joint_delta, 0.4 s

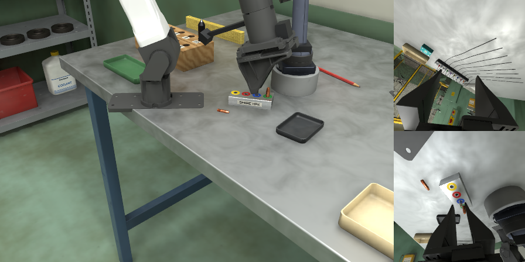R joints 87 -21 140 44 98 22, 79 -97 42, 15 29 -94, -90 44 -1, 24. L joints -23 -12 122 49 58 -34, 330 340 106, 48 -37 -79, 34 91 -22, 75. Camera 762 -200 378, -84 -2 -54, -1 100 -2

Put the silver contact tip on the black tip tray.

R501507517474500498500
